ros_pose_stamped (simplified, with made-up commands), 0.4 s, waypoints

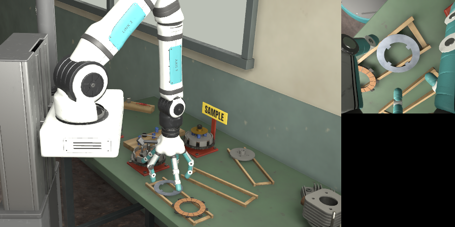R 320 192 69, 0 0 -100, 86 51 0, 107, tips 0 -62 147, 107 -35 134, 36 50 146, -36 50 147, -111 -36 131. Base. Camera 228 -1237 904, 6 92 -39, 100 -5 4
pose: {position: {x: 0.3196, y: 0.1924, z: 0.0691}, orientation: {x: -0.494, y: -0.869, z: 0.000, w: 0.001}}
gripper: {position: 0.1072}
thumb: {thumb_x: 0.0000, thumb_y: -0.0618, thumb_z: 0.1466}
index: {index_x: 0.1075, index_y: -0.0351, index_z: 0.1340}
middle: {middle_x: 0.0364, middle_y: 0.0497, middle_z: 0.1464}
ring: {ring_x: -0.0363, ring_y: 0.0496, ring_z: 0.1467}
little: {little_x: -0.1114, little_y: -0.0363, little_z: 0.1305}
base: {forward: 0.0000, left: 0.0000, turn_left: 0.000}

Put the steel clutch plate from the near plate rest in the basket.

pose: {position: {x: 0.3208, y: 0.1923, z: 0.0184}, orientation: {x: -0.495, y: -0.869, z: 0.000, w: 0.001}}
gripper: {position: 0.1075}
thumb: {thumb_x: 0.0000, thumb_y: -0.0620, thumb_z: 0.1466}
index: {index_x: 0.1103, index_y: -0.0361, index_z: 0.1313}
middle: {middle_x: 0.0367, middle_y: 0.0500, middle_z: 0.1464}
ring: {ring_x: -0.0361, ring_y: 0.0491, ring_z: 0.1467}
little: {little_x: -0.1139, little_y: -0.0369, little_z: 0.1278}
base: {forward: -0.0002, left: 0.0000, turn_left: 0.000}
